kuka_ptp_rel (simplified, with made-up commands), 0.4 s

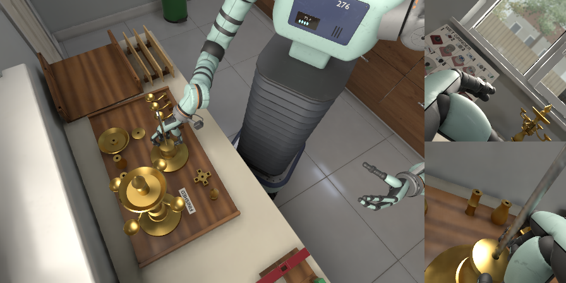R joints 21 18 -14 100 17 -94 107, 540 -252 88, 32 18 -93, 63 -78 7, 28, tips 13 14 90, 13 71 93, 5 38 53. L joints -2 74 -25 106 20 42 108, 415 292 249, 17 -98 9, -98 -18 -9, 81, tips 13 10 103, 18 -89 104, 3 -89 105. Torso joints 285. Camera 807 71 829, -43 -24 -87, -53 85 2

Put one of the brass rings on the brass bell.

R: PTP_REL {A1 -0.05, A2 0.02, A3 -0.01, A4 -0.02, A5 -0.05, A6 0.09, A7 -0.02}
R: GRIP(34.1)
R: SET_thumb({thumb_x -0.1, thumb_y -6.5, thumb_z 4.4})
R: SET_index({index_x -0.1, index_y 6.8, index_z 8.0})
R: SET_middle({middle_x 0.0, middle_y -0.5, middle_z 1.5})
L: PTP_REL {A1 -0.01, A2 0.01, A3 0.00, A4 -0.03, A5 -0.02, A6 0.06, A7 0.00}
